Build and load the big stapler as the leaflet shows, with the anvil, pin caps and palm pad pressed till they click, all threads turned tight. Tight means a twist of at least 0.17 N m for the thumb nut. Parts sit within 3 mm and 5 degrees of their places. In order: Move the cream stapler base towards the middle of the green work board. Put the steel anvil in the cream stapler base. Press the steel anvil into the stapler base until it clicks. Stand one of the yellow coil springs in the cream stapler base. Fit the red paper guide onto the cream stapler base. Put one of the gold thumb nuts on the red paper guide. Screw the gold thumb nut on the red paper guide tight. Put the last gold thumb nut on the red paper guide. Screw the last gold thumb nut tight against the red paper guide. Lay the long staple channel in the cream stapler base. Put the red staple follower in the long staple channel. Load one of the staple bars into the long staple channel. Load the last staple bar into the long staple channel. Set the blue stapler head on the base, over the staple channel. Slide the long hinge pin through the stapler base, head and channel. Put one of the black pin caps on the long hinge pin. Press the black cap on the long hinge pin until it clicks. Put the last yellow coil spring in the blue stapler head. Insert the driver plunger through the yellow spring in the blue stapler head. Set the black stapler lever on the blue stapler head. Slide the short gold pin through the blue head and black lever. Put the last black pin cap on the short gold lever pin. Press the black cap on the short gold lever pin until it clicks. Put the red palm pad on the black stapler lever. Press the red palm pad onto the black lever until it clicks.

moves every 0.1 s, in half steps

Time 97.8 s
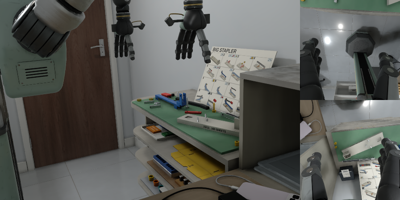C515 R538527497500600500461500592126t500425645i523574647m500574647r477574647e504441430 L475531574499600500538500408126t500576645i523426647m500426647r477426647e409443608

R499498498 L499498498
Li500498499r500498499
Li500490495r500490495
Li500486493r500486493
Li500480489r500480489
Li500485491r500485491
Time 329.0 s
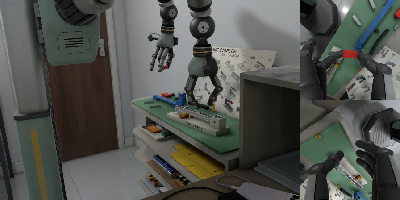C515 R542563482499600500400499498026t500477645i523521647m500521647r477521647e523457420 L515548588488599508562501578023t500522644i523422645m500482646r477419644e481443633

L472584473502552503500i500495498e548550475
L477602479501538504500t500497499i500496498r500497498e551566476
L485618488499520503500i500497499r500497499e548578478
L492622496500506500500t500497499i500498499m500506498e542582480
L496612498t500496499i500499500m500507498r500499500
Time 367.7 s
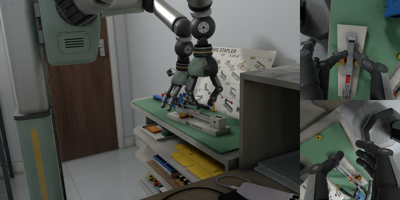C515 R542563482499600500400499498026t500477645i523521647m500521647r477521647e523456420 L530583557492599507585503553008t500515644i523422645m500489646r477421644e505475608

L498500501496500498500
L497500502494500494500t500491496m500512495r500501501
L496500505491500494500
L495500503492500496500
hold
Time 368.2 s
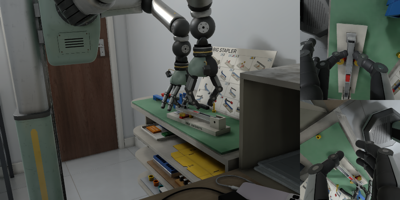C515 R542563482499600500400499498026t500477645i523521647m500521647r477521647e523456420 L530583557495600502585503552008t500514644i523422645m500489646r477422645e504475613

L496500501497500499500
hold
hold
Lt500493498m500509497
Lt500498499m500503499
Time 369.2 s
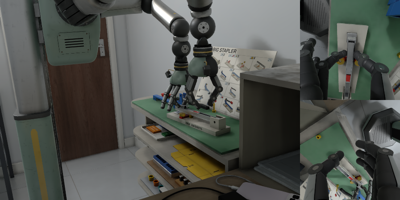C515 R542563482499600500400499498026t500477645i523521647m500521647r477521647e523456420 L530584557495600501585504552012t500516644i523422645m500487646r477422645e503476614

L498496501t500507500i500492496m500492500r500492496
L498480501t500511500i500486492m500489500r500486492
L498462504t500509500i500484491r500482488
L496448519t500505500i500487491m500494500r500487491
L493442540500502500500i500489491r500489492e478456536
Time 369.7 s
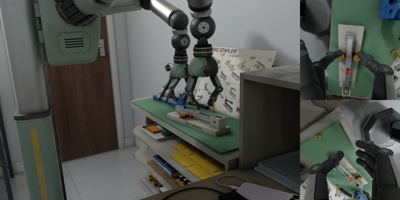C515 R542563482499600500400499498026t500477645i523521647m500521647r477521647e523456420 L530577558496600501585503552032t500526644i523405636m500476646r477405635e502471616

L489454570i500495496
L487468595499504498500i500492493r500495496
L484484606497504499500
L485492608498504501500i500496496
L485500608500506500500i500497497e443490566
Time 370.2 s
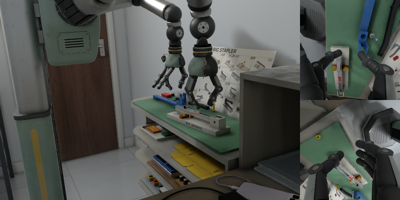C515 R542563483499600500400499498026t500477645i523521647m500521647r477521647e523456420 L526569586496600499587504549034t500526645i523400631m500475646r477398629e489465636

L487504607i500497497
L486514605500504500500i500497498
L487526600500504500500
L491542573500504500500
L494554542
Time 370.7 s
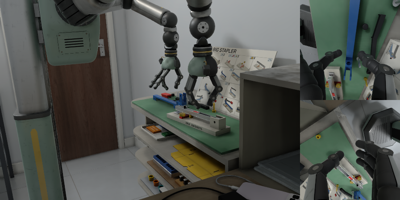C515 R542563483499600500400499498026t500477645i523521647m500521647r477521647e523456420 L523577610496600499589504545034t500526645i523398630m500475646r477398629e475467649

L497550517
L499538503
L497520499
L497504499499500498500
hold
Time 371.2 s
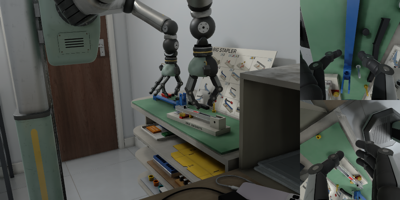C515 R542563482499600500400499498026t500477645i523521647m500521647r477521647e523456420 L523584611496600498589504545034t500526645i523398629m500475646r477398629e475472650

hold
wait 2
L499498498
L498498497
hold
hold
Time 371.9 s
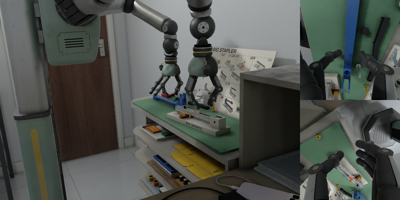C515 R542563482499600500400499498026t500477645i523521647m500521647r477521647e523456420 L523584611497600498589504545034t500526645i523398629m500475646r477398629e475472650

hold
Rt500497502i500504501m500503501r500505501
Rt500485505i500519503m500515504r500519503
Rt500469505i500549500m500534504r500549500
Rt500456500i500563491m500545499r500563491
Rt500460496i500556484m500538496r500556484
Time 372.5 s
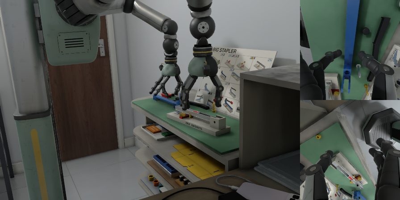C515 R542563482499600500400499498096t500445650i523574646m500558651r477575646e523456420 L523584611496600498589504545034t500526645i523398629m500475646r477398629e475472650

Ri500537482m500523495r500537482
Rt500485496
Ri500509492
Ri500504496r500504496
R498496508t500502499m500497500
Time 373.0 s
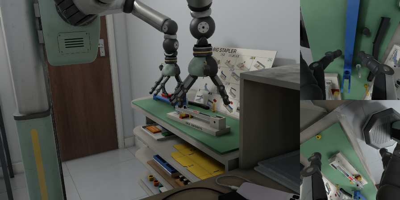C515 R542563482499600500400499498126t500425645i523599632m500574647r477599632e523456420 L523584611496600498589504545034t500526645i523398629m500475646r477398629e475472650

R500490522500496500500t500507500m500493500
R502494542500492500500t500510500i500504496m500490500
R503506565500488500500t500511500m500490500r500504496
R503518584500484500500t500509499m500490499
R507522597500480500500t500507499m500490499e545504600
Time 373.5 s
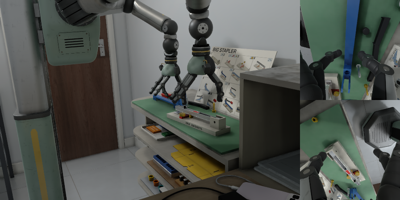C515 R543565499499600499401498487102t500438645i523598633m500558647r477598633e530456433 L523584611496600498589504545034t500526645i523398629m500475646r477398629e475472650

R507524604500474500500t500506500m500489500e540506608
R505524602502472499500t500506500m500489500e532512606
R504524600502472499500t500507500m500489501e524514602
R504524600502472499500t500508499m500489500 L499498498
R505524602502472499500t500509500m500488500
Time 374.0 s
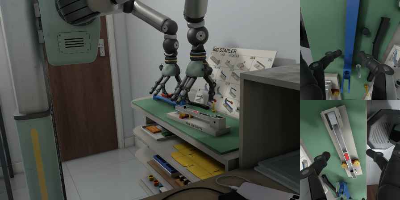C515 R545572527499600499408499462077t500447645i523598633m500542647r477598633e538459462 L523584611497600498589504545034t500526645i523398629m500475646r477398629e475472650

R507524601500476500500t500509500m500489500
R505524595500480500500t500509500m500495500
R503524584502484499500t500509500m500496500
R503524558502488499500t500509500m500498500
R502526532t500509500
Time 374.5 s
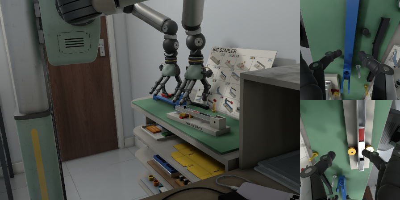C515 R546579549499600499415498448057t500459645i523598633m500533647r477598633e537465486 L523584611497600498589504545034t500526645i523398629m500475646r477398629e475472650

R499522510t500502500m500495499r500504496
R500510500502500499500t500508499i500502498m500485497r500502498
Rt500502500i500505496m500501500r500505496
Rt500503500
hold
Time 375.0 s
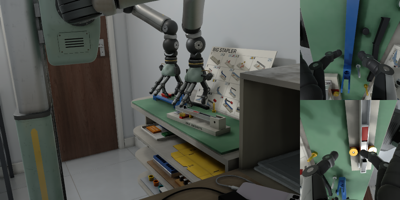C515 R546581550499600499415499447048t500464645i523600632m500530646r477600632e537468488 L523584611497600498589504545034t500526645i523398629m500475646r477398629e475472650

R495500496
R493504493
R489508491
R490508492e499502503
R493508493
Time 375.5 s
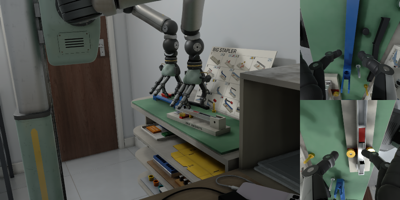C515 R545583549499600499415499447050t500465645i523602630m500533647r477602630e537468487 L523584611497600498589504545034t500526645i523398629m500475646r477398629e475472650

R495506496
R496504498501500502500
R499504498
hold
R499502498
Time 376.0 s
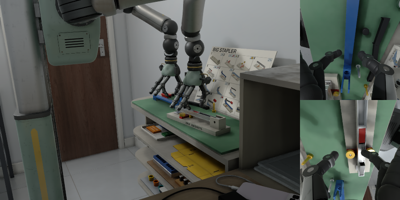C515 R544584549498600500415498447049t500465645i523602630m500532646r477602630e538469487 L523584611497600498589504545034t500526645i523398629m500475646r477398629e475472650

R499502498
hold
R498502497
Rm500502501
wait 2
R499500498m500503501
hold
R499500496m500503501
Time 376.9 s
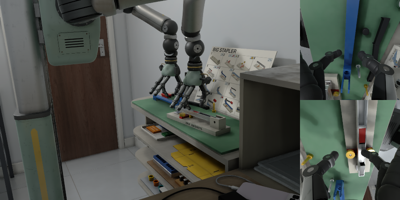C515 R544584549498600499415498447049t500465645i523602630m500532646r477602630e538469488 L523584611497600498589504545034t500526645i523398629m500475646r477398629e475472650

R500500493m500503501
R502500492
Rm500503501
R500500493
R502500492
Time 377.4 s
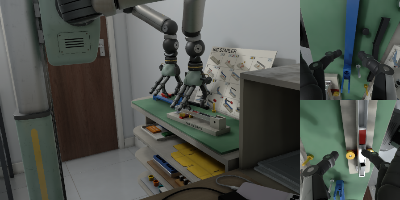C515 R545584548498600500415498447050t500465645i523602630m500533647r477602630e538469487 L523584611497600498589504545034t500526645i523398629m500475646r477398629e475472650

R502500492
hold
Rm500503500
R499498496
R499496496
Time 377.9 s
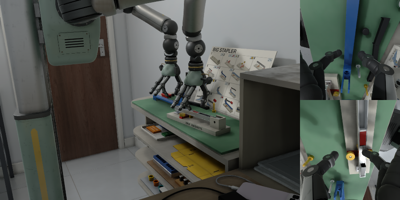C515 R545584547498600500415498447052t500465645i523602630m500535647r477602630e538469486 L523584611497600498589504545034t500526645i523398629m500475646r477398629e475472650

R499490496
R498486497m500501500
R499488498m500498500
hold
R499496498
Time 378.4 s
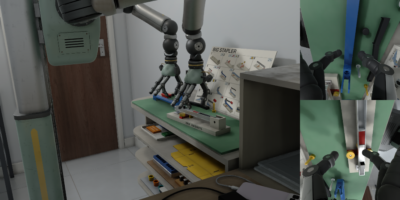C515 R545582547498600500415498447051t500465645i523602630m500534647r477602630e538467485 L523584611497600498589504545034t500526645i523398629m500475646r477398629e475472650

hold
hold
R499500503
R499500510
R499502510
R500502507
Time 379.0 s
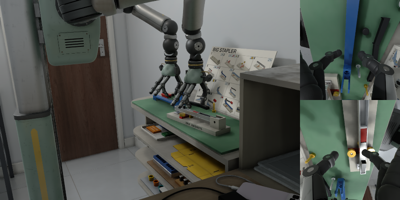C515 R546582549498600500415498447051t500465645i523602630m500534647r477602630e537468487 L523584611497600498589504545034t500526645i523398629m500475646r477398629e475472650

R499504503
R498504501500500500500
R499504498
R498502497
R498502497
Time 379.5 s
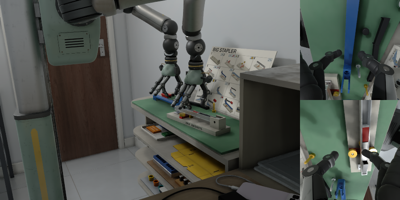C515 R546583550498600499415498447051t500465645i523602630m500534647r477602630e537469488 L523584611497600498589504545034t500526645i523398629m500475646r477398629e475472650

hold
R499500498
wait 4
R498500497
hold
hold
hold
R499500498m500499500
R499502498
hold
hold
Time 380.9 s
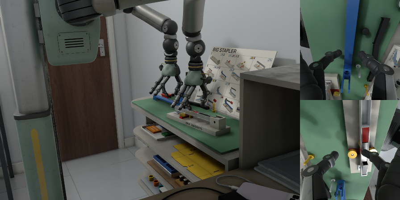C515 R546584550498600499415498447050t500465645i523602630m500533647r477602630e537469488 L523584611497600498589504545034t500526645i523398629m500475646r477398629e475472650

Rm500499500
R501500497
hold
R502500496
R502500496
R503500493
R503500493
hold
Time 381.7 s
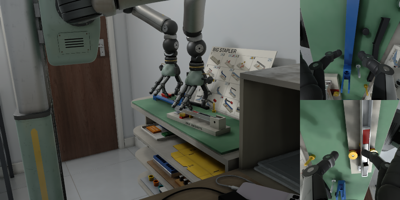C515 R546584549498600499415498448050t500465645i523602630m500533646r477602630e538469488 L523584611497600498589504545034t500526645i523398629m500475646r477398629e475472650

R502500496
R502500496
hold
hold
R501496497m500501500
R501492497
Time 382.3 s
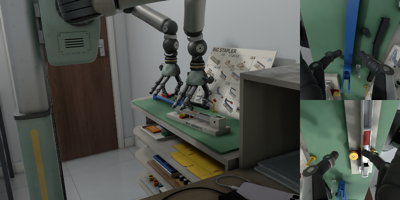C515 R547584548498600499415498448050t500465645i523602630m500533646r477602630e538469488 L523584611497600498589504545034t500526645i523398629m500475646r477398629e475472650

R498488497
R496486498
hold
R499494498
hold
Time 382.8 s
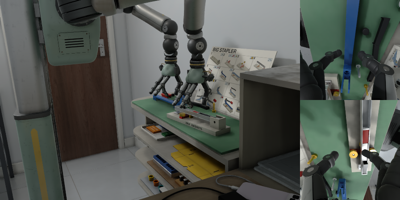C515 R547582549498600499415498447051t500465645i523602630m500533646r477602630e538468487 L523584611497600498589504545034t500526645i523398629m500475646r477398629e475472650

hold
R492502503
R486502507
R484502508
R488502508
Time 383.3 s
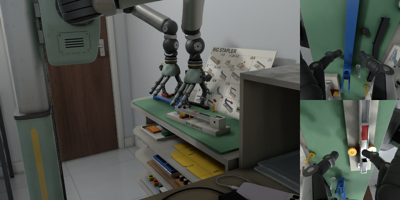C515 R545582550498600499415498447051t500465645i523602630m500534646r477602630e537468488 L523584611497600498589504545034t500526645i523398629m500475646r477398629e475472650

R492504503
R497504499
R499504496
R501504497
hold
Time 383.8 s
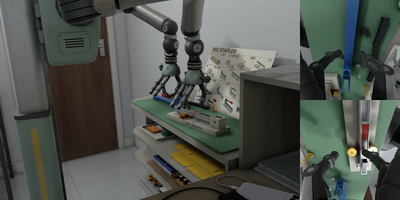C515 R545584551498600499415498447051t500465645i523602630m500534646r477602630e537470489 L523584611497600498589504545034t500526645i523398629m500475646r477398629e475472650

hold
hold
R498500497
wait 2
R499500496
R501502494
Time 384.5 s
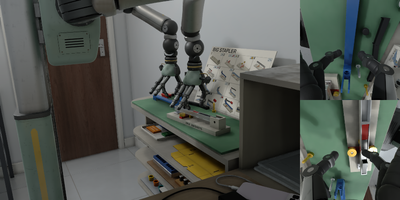C515 R545584551498600499415498447051t500465645i523602630m500534646r477602630e537470489 L523584611497600498589504545034t500526645i523398629m500475646r477398629e475472650

R502502492
R502502492m500500501
R502500492
R503500493500500500500m500500501
R503502493
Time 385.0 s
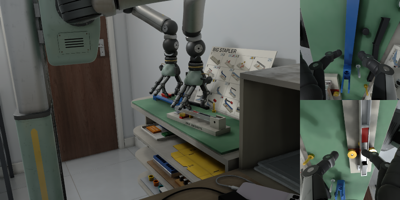C515 R546584549498600499415498447051t500465645i523602630m500533647r477602630e538470488 L523584611497600498589504545034t500526645i523398629m500475646r477398629e475472650

R502502492
R502500492
R502500492
R503500493
R503500493
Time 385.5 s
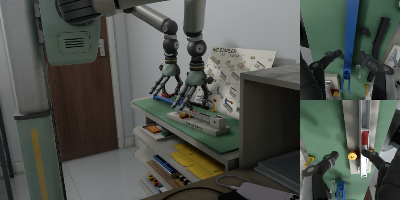C515 R546584548498600499415498448050t500465645i523602630m500533647r477602630e538470487 L523584611497600498589504545034t500526645i523398629m500475646r477398629e475472650

R503500493
R500500493
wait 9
Rm500501500
hold
hold
R499500498
hold
L498504497e507498496
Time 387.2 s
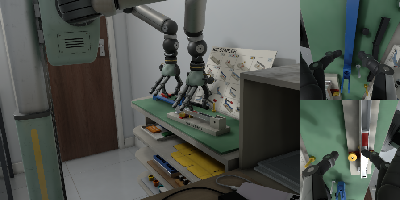C515 R547584547498600499415498447051t500465645i523602630m500533647r477602630e538470486 L523584611497600498589504545034t500526645i523398629m500475646r477398629e475472650

L495514496
L495524496
L496532498501502502500
L496532498
L498524497500500500500
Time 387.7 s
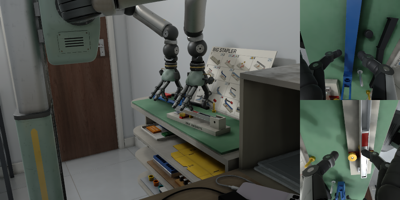C515 R547584547498600499415498447051t500465645i523602630m500533646r477602630e538469486 L523591611496600499589505545034t500526645i523398629m500475646r477398629e478476648

L499514498
hold
hold
Rm500499500
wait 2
Lt500499500m500501500
Lt500496500m500505500
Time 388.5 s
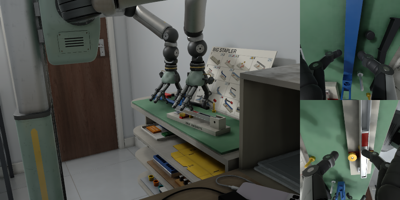C515 R547584547498600499415498447050t500465645i523602630m500533646r477602630e538469486 L523593611496600498589504545033t500526645i523398629m500475646r477398629e478477648

Lt500492500m500508500
Lt500490500m500511500
Rm500500501 Lt500497500m500505499
Lt500492497i500504504m500515494r500504503
Lt500484493i500506505m500526487r500506505
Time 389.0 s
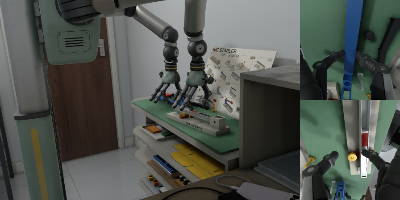C515 R547584547498600499415498447050t500465645i523602630m500533647r477602630e538469486 L523593611496600498589504545020t500520645i523399631m500482646r477400631e478477648

Lt500479490i500506505m500531483r500506505
L499498498i500506505m500530484r500506505
Lt500478491i500506505m500532484r500506505
Lt500479491i500507505r500507505
Lr500507504
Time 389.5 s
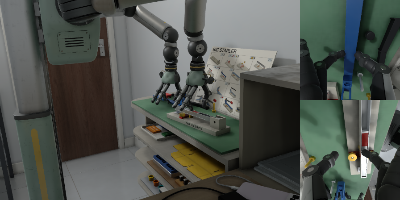C515 R547584547498600499415498447050t500465645i523602630m500533647r477602630e538469486 L523593611496600498589504545018t500519644i523409639m500483646r477409639e478477648

hold
Li500504502r500505503
Li500505503r500507504
hold
Rm500500499 Li500505503
hold
